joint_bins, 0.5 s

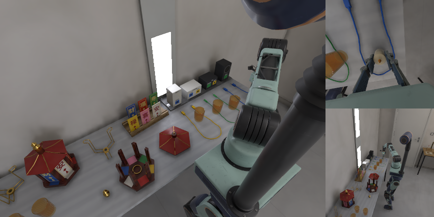R joints 59 74 -4 53 4 53 -66, 349 -572 45, 0 0 -100, 6 -100 0, 36. Torso joints 431. Base. Camera -113 389 873, 61 -34 -71, -54 -84 -7

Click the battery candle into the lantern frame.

127 106 128 142 127 135 128 2 128 128 128 128
